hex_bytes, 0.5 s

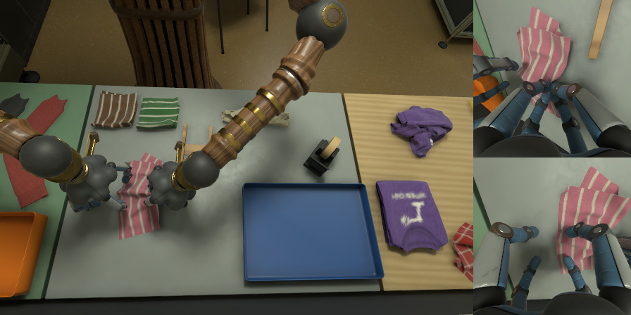R -322 752 186, 3 100 2, 71 -1 -71, 80, tips 0 -50 179, 49 0 179, 0 50 179, -50 0 179. L -189 767 181, -52 85 0, 60 37 70, 1, tips 0 7 179, 11 0 179, -1 -14 180, -9 -2 181. Base. Camera 800, 6 93 37, 100 -7 0

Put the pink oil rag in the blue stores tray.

86686689F8527A98019758008008008008008008008008008008008008047F87FE8248357FDFFF800800800800800800800800800800800800800800800
